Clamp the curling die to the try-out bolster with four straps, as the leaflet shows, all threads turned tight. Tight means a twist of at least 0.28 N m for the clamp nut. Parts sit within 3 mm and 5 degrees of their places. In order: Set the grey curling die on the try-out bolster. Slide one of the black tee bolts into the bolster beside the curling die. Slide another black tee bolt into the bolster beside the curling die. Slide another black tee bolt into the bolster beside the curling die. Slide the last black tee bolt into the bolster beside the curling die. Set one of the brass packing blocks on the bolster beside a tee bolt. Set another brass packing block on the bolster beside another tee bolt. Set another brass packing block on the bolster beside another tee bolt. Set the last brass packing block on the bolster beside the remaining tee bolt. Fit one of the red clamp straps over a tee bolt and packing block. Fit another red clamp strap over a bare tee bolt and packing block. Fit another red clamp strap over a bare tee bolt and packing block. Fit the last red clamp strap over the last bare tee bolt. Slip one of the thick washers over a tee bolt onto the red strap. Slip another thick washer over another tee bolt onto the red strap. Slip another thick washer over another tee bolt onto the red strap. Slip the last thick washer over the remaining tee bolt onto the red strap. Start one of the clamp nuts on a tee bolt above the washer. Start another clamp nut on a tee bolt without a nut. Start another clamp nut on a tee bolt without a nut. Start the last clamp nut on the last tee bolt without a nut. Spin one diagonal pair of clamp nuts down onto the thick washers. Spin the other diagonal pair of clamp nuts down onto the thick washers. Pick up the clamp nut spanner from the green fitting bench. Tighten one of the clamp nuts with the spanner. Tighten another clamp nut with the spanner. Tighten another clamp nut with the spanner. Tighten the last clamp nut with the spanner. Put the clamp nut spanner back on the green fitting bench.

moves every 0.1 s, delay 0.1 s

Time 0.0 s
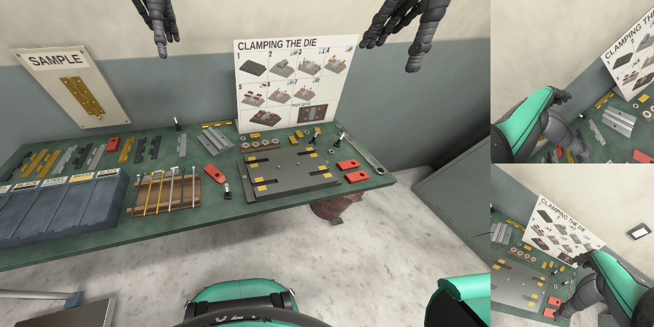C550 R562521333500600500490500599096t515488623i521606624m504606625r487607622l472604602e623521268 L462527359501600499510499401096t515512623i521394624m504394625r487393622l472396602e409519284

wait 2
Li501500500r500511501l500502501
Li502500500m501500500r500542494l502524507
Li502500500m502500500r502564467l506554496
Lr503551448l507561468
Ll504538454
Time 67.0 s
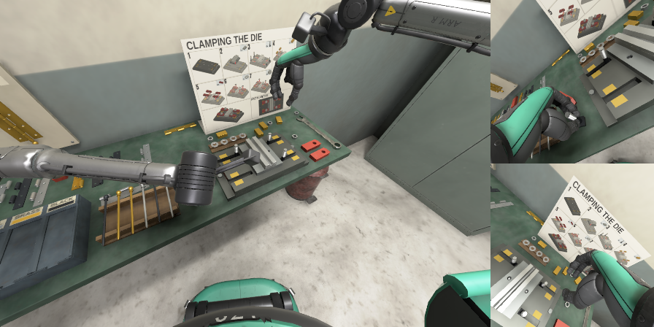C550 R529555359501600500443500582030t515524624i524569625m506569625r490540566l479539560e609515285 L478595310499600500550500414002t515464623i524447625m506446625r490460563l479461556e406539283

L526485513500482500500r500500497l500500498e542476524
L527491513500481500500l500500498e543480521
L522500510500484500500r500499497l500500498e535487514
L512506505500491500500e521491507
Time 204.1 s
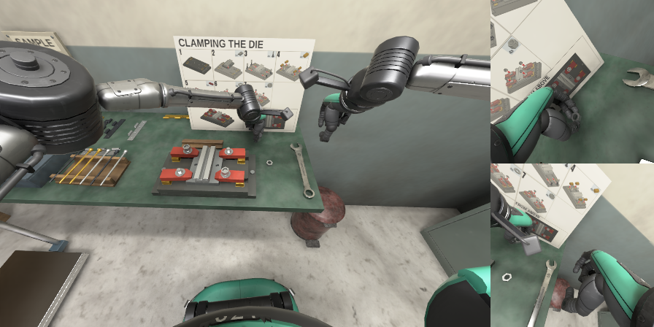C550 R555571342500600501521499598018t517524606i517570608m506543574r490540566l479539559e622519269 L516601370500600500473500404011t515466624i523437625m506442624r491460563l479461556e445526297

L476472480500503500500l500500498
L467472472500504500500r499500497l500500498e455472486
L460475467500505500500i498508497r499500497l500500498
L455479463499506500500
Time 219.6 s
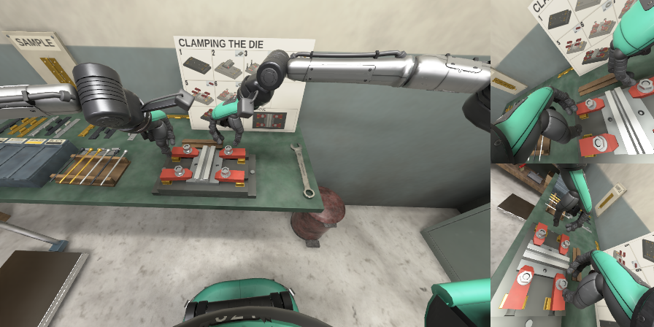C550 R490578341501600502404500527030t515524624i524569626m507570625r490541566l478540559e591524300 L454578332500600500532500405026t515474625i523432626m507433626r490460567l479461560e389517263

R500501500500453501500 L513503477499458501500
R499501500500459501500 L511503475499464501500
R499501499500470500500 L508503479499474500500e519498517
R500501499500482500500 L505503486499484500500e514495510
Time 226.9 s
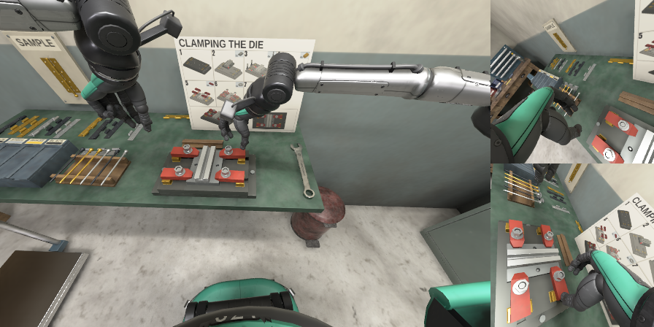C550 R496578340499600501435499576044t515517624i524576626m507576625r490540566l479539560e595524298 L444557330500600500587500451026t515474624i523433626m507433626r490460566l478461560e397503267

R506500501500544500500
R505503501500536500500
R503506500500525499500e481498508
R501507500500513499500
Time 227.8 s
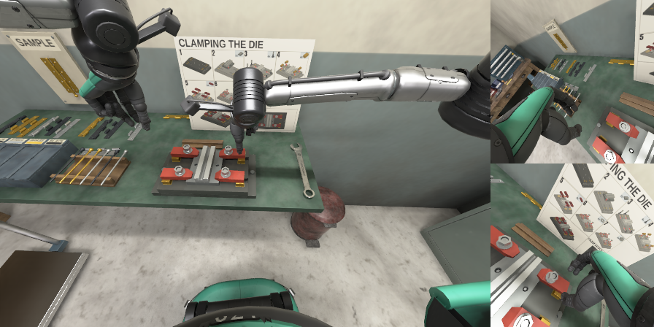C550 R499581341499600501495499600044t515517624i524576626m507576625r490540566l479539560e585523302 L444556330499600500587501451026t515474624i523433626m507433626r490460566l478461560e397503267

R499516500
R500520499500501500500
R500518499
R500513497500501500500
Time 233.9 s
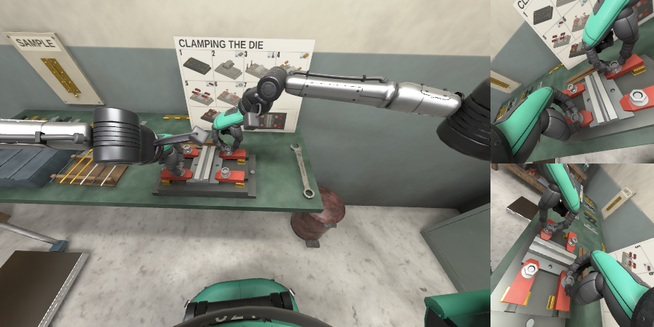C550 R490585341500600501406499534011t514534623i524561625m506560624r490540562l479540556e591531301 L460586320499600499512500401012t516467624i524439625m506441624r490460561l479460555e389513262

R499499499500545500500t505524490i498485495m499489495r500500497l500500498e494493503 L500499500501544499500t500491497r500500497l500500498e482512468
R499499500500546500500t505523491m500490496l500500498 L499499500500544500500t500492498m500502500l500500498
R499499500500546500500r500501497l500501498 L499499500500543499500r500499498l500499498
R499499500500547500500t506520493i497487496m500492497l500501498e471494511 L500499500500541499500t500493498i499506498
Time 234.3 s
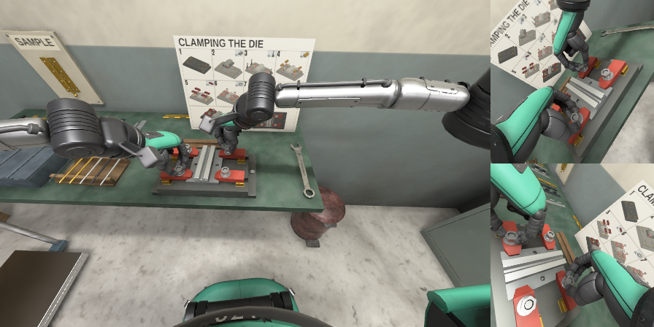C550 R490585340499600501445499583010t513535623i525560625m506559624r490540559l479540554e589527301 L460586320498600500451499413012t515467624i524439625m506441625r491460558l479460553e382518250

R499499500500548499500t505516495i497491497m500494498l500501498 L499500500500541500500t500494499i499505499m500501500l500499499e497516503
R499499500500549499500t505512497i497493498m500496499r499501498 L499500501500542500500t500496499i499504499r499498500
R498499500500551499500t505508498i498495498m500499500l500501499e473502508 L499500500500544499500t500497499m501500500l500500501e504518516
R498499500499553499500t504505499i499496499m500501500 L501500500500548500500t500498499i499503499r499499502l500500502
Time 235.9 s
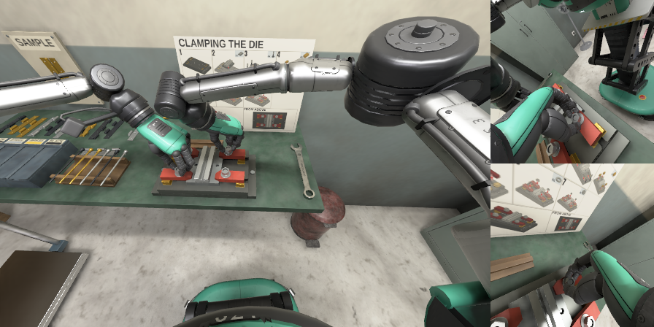C550 R490585340500600501577499564012t518533624i524559625m507562626r490543557l478542552e550521306 L460586320500600499404500528014t514469625i524439626m506441625r490458560l478459554e389527266

R501499499500445500500i500502500m500502500e547489497 L500500498501447500500t501502500i500498500m500498500e481495463
R501499500500447501500t499498500i500502500m500502500 L501499499500450500500t501502500i500497500m500497500
R501500500500449501500t499496500i500504500m500504500e546496492 L501499499500454499500t501505500i500494500m500494500l500500501
R501500500500450500500 L500499500501456499500t500503500i500495500m501494500r500500502l500502503
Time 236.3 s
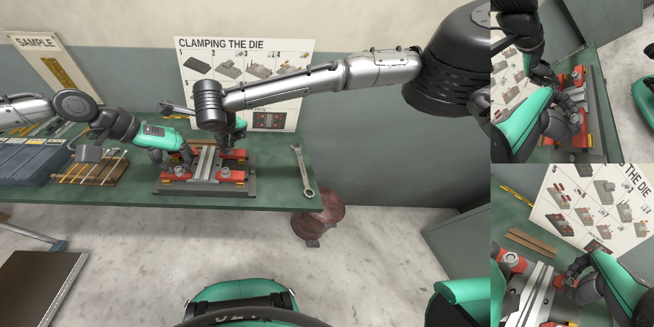C550 R490585340500600501510499599017t518531624i524562625m507565626r490543558l478541553e568517306 L460586320499600499410499455019t515471625i524436626m505438625r490458560l478459554e381525252

R500499500500451500500i500503500r500499501 L500499499500458500500
R501500500500453501500t499498500i500502500r500500502l501498503e534504489 L500500499500458500500i500500499r500500502l501501503e501506501
R501500501499455501500t498498500i500502500r500497504l500499503 L501500500500458500500r500500502e501513508
R501500501499457501500r500497504l500500503e517502493 L500500501501458500500r500500502l501500502
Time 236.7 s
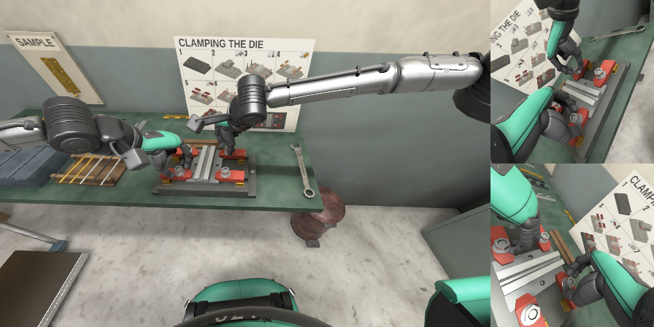C550 R490585340501600501444499583024t517528624i524566625m507568626r490542559l478540554e584517302 L460586320499600500452499412026t515474625i524433625m506432625r490458562l479461557e380525248

R500499502500459501500r500498504l500500503 L500499501500459501500r500500502l500500502e511503526
R500498502500460501500t499499500 L500498501500460501500
R501500501500465501500r500500502e504526503 L501501500500464500500r500501501l500500501e517497532
R500501501500478501500m500499499r500500502l501500501 L501501501501478500500r500501501
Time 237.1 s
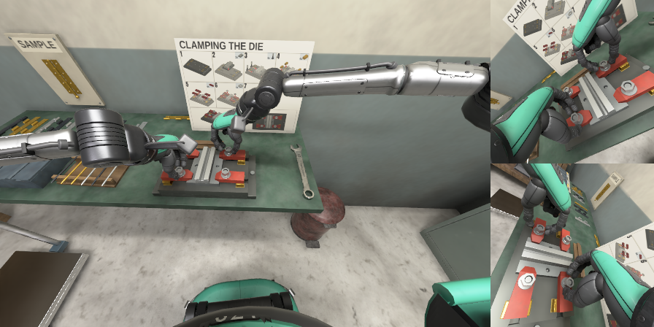C550 R490585341500600501407500538026t516527624i524567625m507568626r490540564l478540557e590520300 L460586320500600500508500400026t515474625i524433625m506432625r490458565l479461559e383528257

Rl501500501 L500500501500491501500
R499498500r500501501 Lr500501501
R500499498500500500500r500501501l500499501
hold
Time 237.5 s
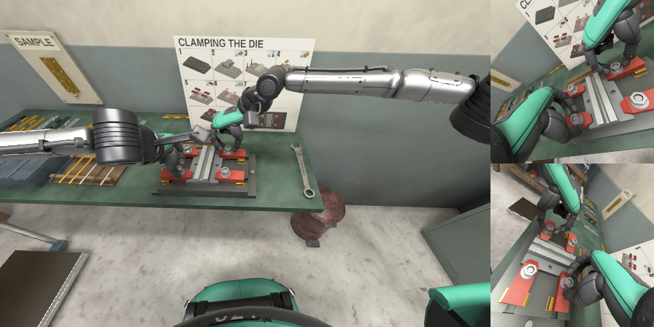C550 R490584340499600501403499525025t515526624i524567625m507567625r490540565l479540558e590525300 L460585320499600501522501402026t515474625i524433625m506432625r490460566l479461559e387526262

hold
hold
hold
R500500500
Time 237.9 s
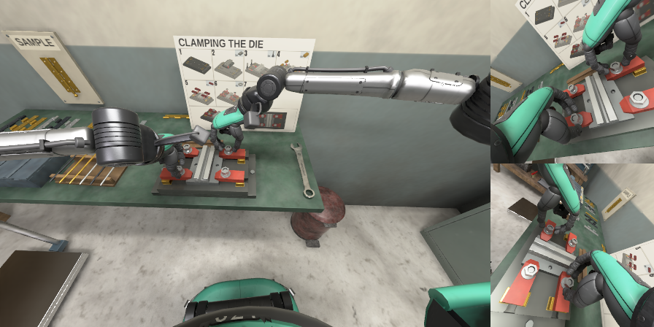C550 R490585340499600501403499525025t515526624i524567625m507567625r490540566l478539559e590525300 L460585320499600500522501402026t515474625i524433625m506432625r490460566l479461559e387526263

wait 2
R500500501500482500500t500502500i500497500m500498500 L501500499500481500500t500495499i500502500m500503500
R500500501500463500500t500504500i500496500m500496500 L501500499500462500500t500494499i500503500m500504500
R501501501500452500500i500496500 L501500501500450500500t500494500i500504501m500504501e536498542
R501500501500448500500t500504500i500496500m500496500 L501500502499445500500i500504500m500505500e539496540
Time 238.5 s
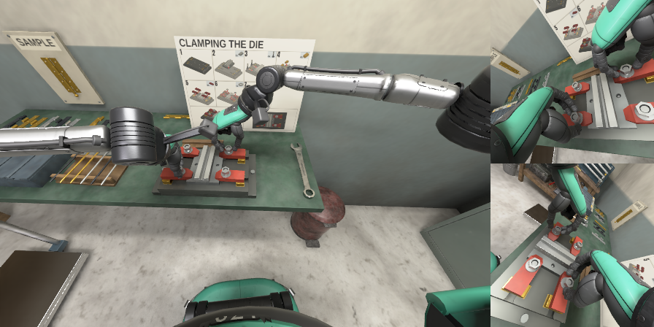C550 R490585341500600501400500501022t515528624i524565625m507565625r490540566l478539559e588530302 L460586320499600500546501411021t515471624i524434625m506435625r490460566l479461559e391526270

R499499500500473501500t500501500i500499500m500500501 L501499501500471500500t500501500i500502500m500501500
R499500499500515500500t501510497i499495498m499496498r500500499 L500500499500516500500t501491497i499505498m500506497r500500499l500500499
R500499499500542499500t502524491i498488496m499490495r500500497l501501498 L499499498500544500500t502480493i498509497m499510496r500500497l501500497e470496469
R500498498501547500500t504533484i497483493m499484492e528474488 L499498497501549500500t503475490i498511496m499512494
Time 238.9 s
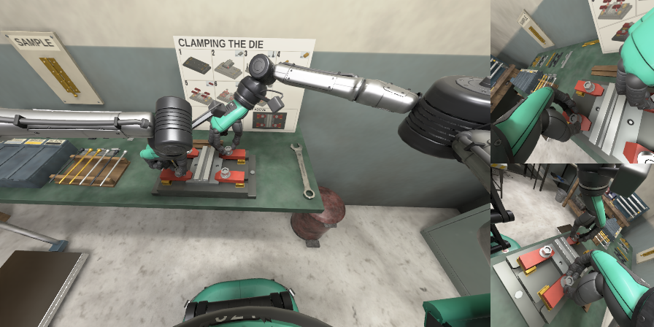C550 R490585341500600501405500470015t515532624i524562625m506562625r490540566l478539559e582534304 L461586320500600499572500431015t515468624i524438625m507437625r490460566l479461559e398525276

R499498498501545501500t505530486i497483493m500488494r500500497l501501497e517464490 L499498499501547500500t502475490i498510497m499514494r500500497l501499497
R499498499500542501500i497482493m500489495r500500497 L499498500501544500500t500478491r500500497l501500497
R498497498500540501500t507527488i498483494m499490496r500500497l500500498 L499498500501541500500t499479491l500500498
R498498498500539500500t506523491i498487496m499492497r500500497l500500498e491467497 L499498500501539500500t499482493i499508497m500511496r500500497l500500498
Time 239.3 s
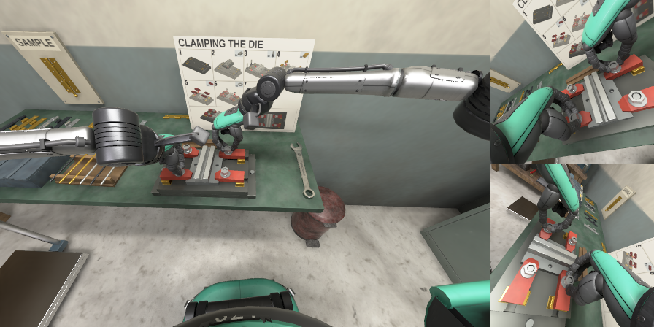C550 R491585341500600500406500533009t513535623i523561625m507558623r490540562l479540556e590522300 L460586320499600500513500401009t517464623i523441624m506438625r490460562l479461555e385526261

R498498498501540500500t506519493i498489496m499494497r500500497l500500498 L499499500500540499500t498485495i500506498m500509497r500500497l500500498
R498498498501542500500t506514496i498492498m500496499l500501498e479478502 L499499500500541499500t497489496i500504498m500507497l500499498
R498498499501545500500t506508498i498494498m500499500r500501497l500501498 L499499500500542499500t496493497i500502499m500506497r500499498l500499498
R498498499500548499500t506505499i499496499m501500501l500501498 L499499501500542499500t496495498i499500500m500504498
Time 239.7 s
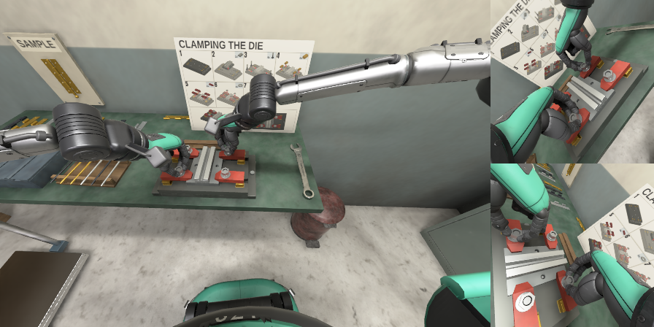C550 R491586340500600500439500580010t513535623i524561625m505558623r490540559l479540554e585512300 L460586320499600499457499410010t517465624i524441624m506438625r490460559l479461553e380528249

R498498500500550499500t505502500i499497499m501501501e459493509 L499499501501543499500m500505498l500499499e501499502
R498499500500552500500m500502500r499502500 L499499501501545499500t498490497i499503499m500507497r499499499
R497499500501553500500m500501500r499501501l500500501e449499507 L499499501500547499500t499485495i499505498m500509496l500499499
R498499500500555499500 L500499502500550499500r500499499
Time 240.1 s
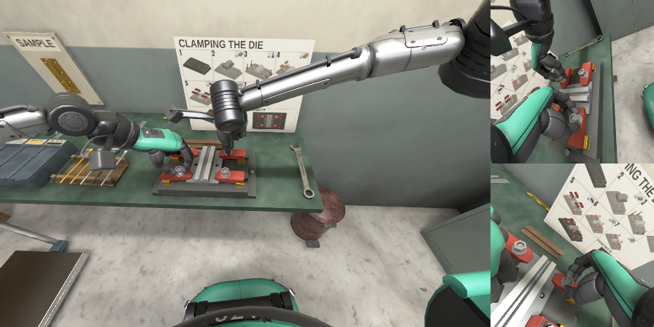C550 R491586341499600500506500600013t515532624i524561625m506560625r490541557l478541552e570509303 L460586320499600500412499452012t515466624i523441624m506438625r490459557l478459551e380529250

R498499500500555499500t503507498i499496499m500498499r500500501 L501499502500553500500m500510496r500498499
R499500500500556499500t503509497i499495498m500497498r500500499l501500500e455515502 L501499502500555500500e523502540
R499499500500547499500r500501499l501500499 L502498501499547500500t498485495
R499499500500527499500t503511497i499494498m500495498r500501498l500500499 L502498501499527500500m499509496
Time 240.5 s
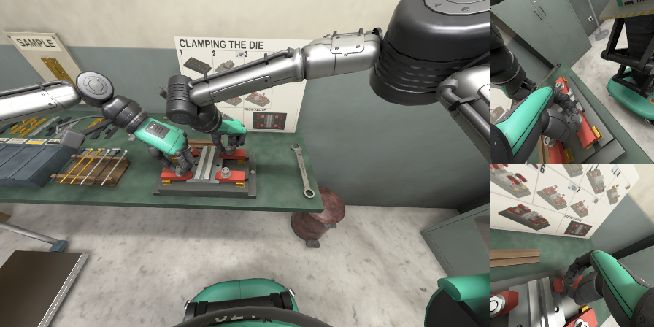C550 R490586341499600500575500566014t516532624i523561625m506560624r490542558l478541553e551513305 L460586320500600501403500525011t516466624i523441624m507439625r490457556l478459551e387530263

R500499500t503516495i499491497m500493497
Rt503520493i498488496m499490496 Lt497486495i500504499
Rt503518494i498489497m499491497l500501499 L502499501500500500500
Rt502512496i499492497m500495498 Lt497487496m500508497
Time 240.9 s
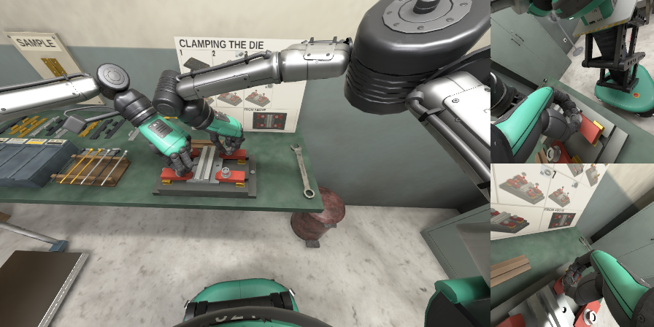C550 R490586341500600501589500546012t516533624i524562625m506560624r490543556l478541552e546516305 L460586320500600500412500547011t516466624i523441624m506439625r490457556l478459551e391530269

Rt502511497i499492498m500497499 Lt496487496i499503499
Rt502510497i499493498 Lt496488496m500507497
R500499501500492500500t501506498i499496499m500498499 L502499501500491500500t498493498i500502500m500504498
R500499501500472500500t500501500i500499500m500499500 L501499501500471501500t500499500i500501500m500501500
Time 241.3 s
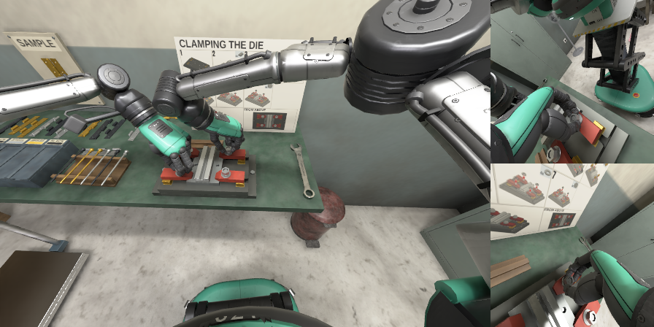C550 R490586341500600501589500546012t516533624i524562625m505559624r490543556l478542551e546516305 L460586320500600500412501547011t516467624i523441624m506439625r490457556l478459551e391531269

R501499501500453500500t500499500i500501500m500501500e533483499 L501499501500453501500t500501500i500499500m500499500e478495466
R501499500500445500500t500499500 L501499500500446500500t500501500i500498500m500499500
R501500500500445500500t500499500i500502500m500502500e547489496 L500499500500447499500t500501500i500497500m500498500
R500500500500446501500t500498500i500503500m500503500e548493494 L500500500500451500500t500501500i500497500m500497500
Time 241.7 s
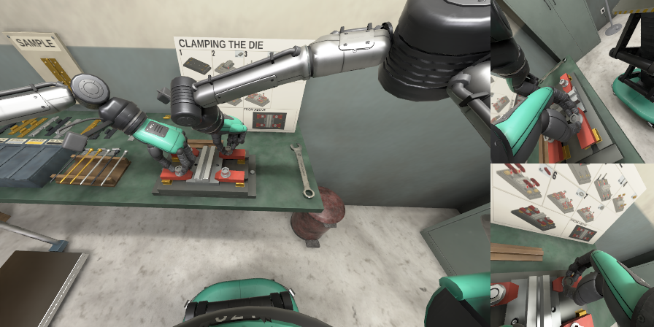C550 R490585341500600500550499587016t516531624i523563626m505560624r490543556l478542551e558510305 L460586320499600500400499493015t516469624i524440625m506437626r490457556l478459551e383529258

R500500500500447501500t500497500i500503500m500504500 L500500499500453500500t500503499i500496499m499496499
R501499500500449500500e545501491 L501499499500455500500m499497499
R502500499500450500500m500503500r500499502l501498502 L501499499501456500500i500499500m500499500
R501500500500454501500t499499500i500501500r500500503l501498503 L500499500501458500500t500501500i500499501r500500503l500501501
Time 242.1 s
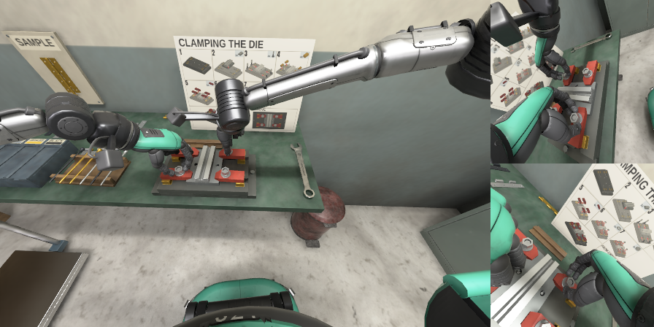C550 R490585340501600500476500597022t516528624i523566626m505564624r490543556l478542551e576509302 L460586320499600499428499431021t515471624i524436624m506433625r490457556l478459551e380528248

R501501500500457501500t499499500m501502501r500499503l501498505e523509494 L500500500500459500500t500501500i500499501m501500500r500501504l500502505
R501500501500460501500r500498507l500499503 L500500501500460500500t500501501i500498501r500504505l500501504
R501500502500462501500 L500500501500461500500t500501501r500502505l500500504
R500500502499463501500t500499500l500500502 L500500501500462500500r500500504l501501504
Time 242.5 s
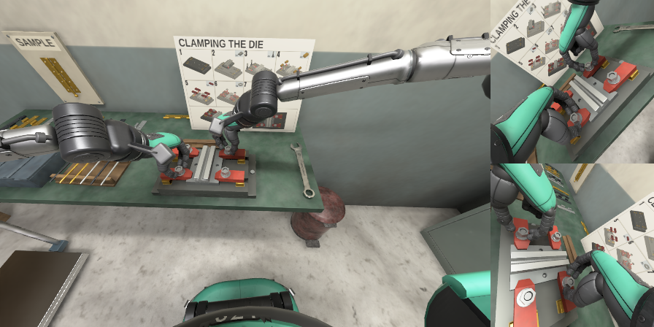C550 R490585340500600501422499563024t515527624i523567626m506567625r490541560l478540555e587512299 L460586320500600500479500402023t515473624i524434625m507433625r490459560l478460554e381527252

R500500501499468501500r500500502e507533504 L501500500500469501500i500499500r500499503l501501504
R501500500500482501500r500500502 L500500500500482501500r500500502
R501500500l500500502 Lr500500502
Ll500500501
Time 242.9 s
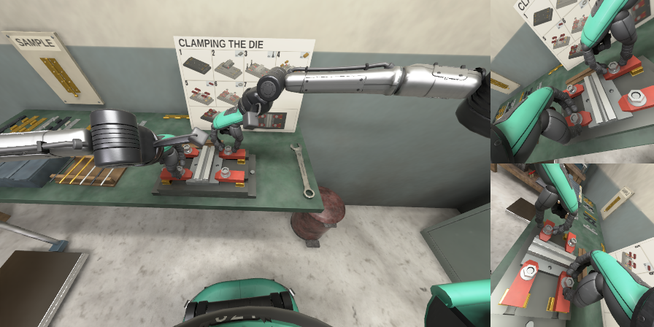C550 R490585340499600501404499526025t515527624i523567626m506567625r490540565l478540557e590523300 L460586320500600501521501402025t515473624i524433625m507433625r490459564l479461559e386526262

Lr500500501
Rl501500501
R500500500500498500500t500501500i500497500m500498500l501499501 L501500500500499500500t500498500i500501500m500501500
R500500500500485499500t500504500i500494500m500495500e497521504 L501500500500485500500t500495500i500504500m500504500
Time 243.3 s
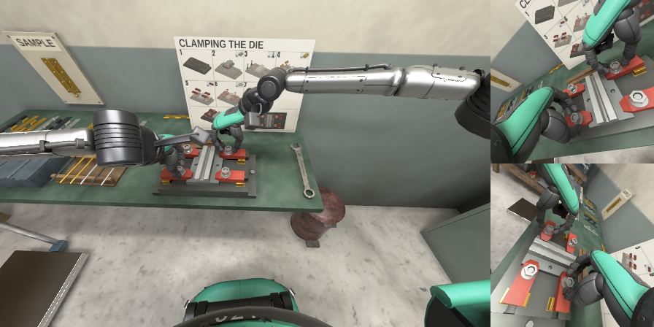C550 R490585341499600501403499526025t515527624i523567626m506567625r490540566l478540559e590523300 L460586320499600500522501402025t515473624i524433625m507433625r490459566l478461560e387526263

R500500500500467499500m500495500e489539508 L501500500499466500500t500495500
R501501501500455500500t500504500m500496500 L501500501499453500500t500496500i500504500m500504500
R501500502500449501500t500501499i500498499 L501500501500446500500t500496499i500502500m500501500e537501540
R500500500500466500500t501512496i499492497m500494497r500500498l500501499 L500500500500464501500t501486495i499506498m499506497r500500498l501500498
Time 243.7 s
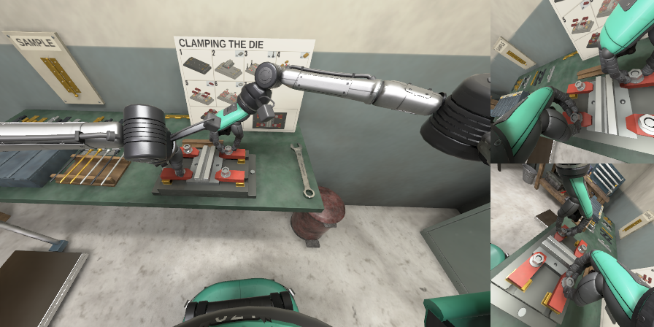C550 R490585341500600501401500486017t516530624i524562626m506562625r490540566l479539560e586534303 L460586320500600500559500419017t515469625i524437625m507437625r490459566l478461560e394525273

R499500499500506500500t502522492i498487495m499489495r500500497l501500497 L500499499500507501500t502476491i498511496m499512495r500500497e498495497
R500499499501539499500t502524492i498488496l501500497 L499499499500540500500t503475489i498512495m499513494l501500497
R501499499501549500500t501521493i498490497m499492496r500500497l501500497 L499498498500550500500t503475490i498513496m500513495r500500497l501500497
R500499499500547501500t501522492i498489496m500490495r500500497l501500497e523477490 L499499499500549500500t503476490r500500497
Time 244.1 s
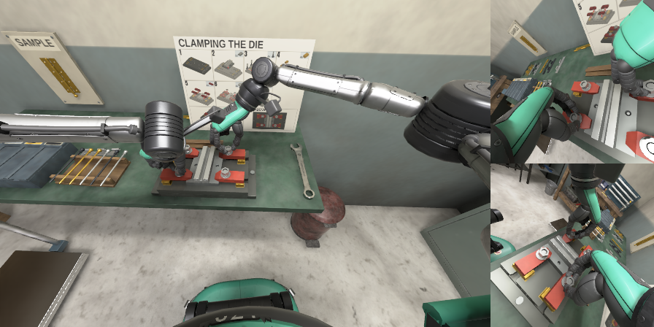C550 R490585341500600501401500484012t516533623i524559625m506560624r490540564l479539557e585535303 L460586320500600500561500421012t515465623i524438625m506438624r490459563l479461558e395525274

R500499500500544501500t501521492r500500497 L499499500501546500500l500500498e472503458
R499499500500542500500t501518493i498490497m500491496r500500497l500500498 L499499500501544499500t501479492i497511496m499510496r500500497l500500498
R500499499500542500500t501514495i499493498m500493497r500500497l500500498e495476499 L500499500500542499500t500485494i498508497m499507497l500500498
R500499499500543500500t501512496i499494498m500494498 L500499500500542499500t500488496i498507498m500506498r500499497l500499498
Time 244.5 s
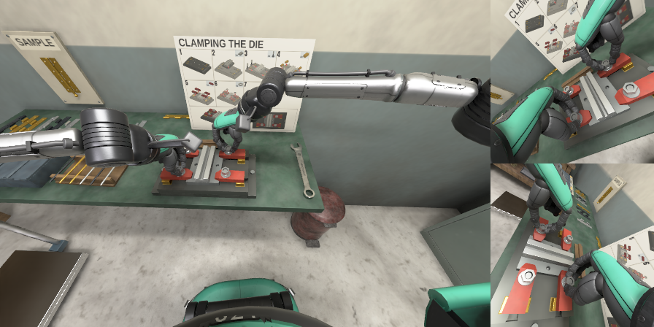C550 R490585340500600501411499546011t515533624i524559625m506560625r490540560l479539554e591524300 L460586320499600500499500400011t516465624i524438625m506438625r490460560l479461555e383526257

R500499500500545500500t501510497i499495498m500495498r500501498l500501498 L499499500500543499500t499489497i499506498m501505498l500499498
R499500501500547500500t501509497m500495498e475492509 L499499501501543499500t499490497m501506498r500499498
R499500501500550500500t501508498i499496499 L499499501501543499500l500499499
R499499500500552500500r499501499l500501499e458496512 L500499501500544499500t498490497i499505499m500505498r499499499l500499499
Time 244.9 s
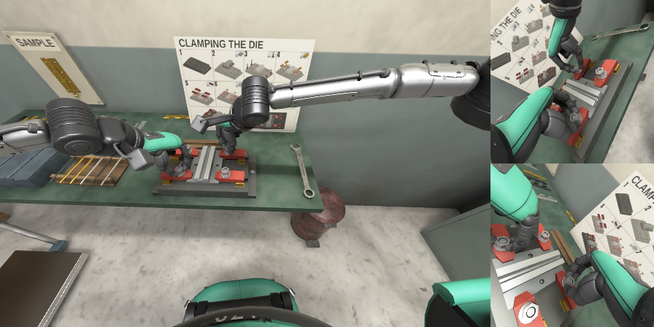C550 R490586340500600501456499590012t515532624i524559625m507561625r490540558l479540552e585519302 L460586320499600499442499419012t516466624i524439625m506438625r490459557l479460552e379528248

R499499499500553500500t502511497i499495499 L500500501500545500500t498491497i499504499r499499499
R499500500500554499500i499495498m499494497r500501499e450502509 L500500501500548500500l500499499
R500500500499555499500t502513496i499494498m499493497r500501499l500501500 L500499501500551500500t498492497m500504498r500499499
R499499500499555499500t502511497m499494498e452510503 L501499501500553499500e519501537
